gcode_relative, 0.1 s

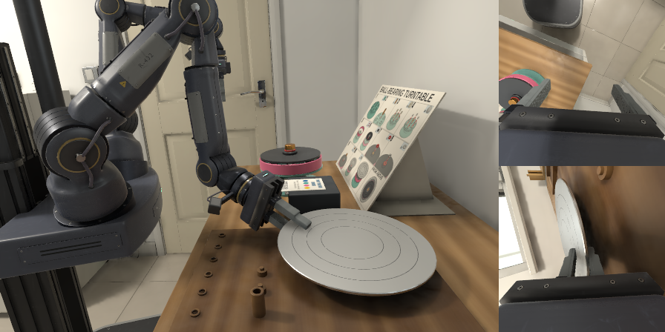R 461 -336 47, 60 -68 -42, -28 32 -91, 20. L 401 264 266, 0 0 -100, 0 100 0, 110. Base. Camera 282 -843 329, 17 95 -28, 98 -20 -8

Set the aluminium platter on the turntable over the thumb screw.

T1 G91 G1 X-0.3 Y0.0 Z4.8 A-2.4 B-2.5 C0.2 S0.3
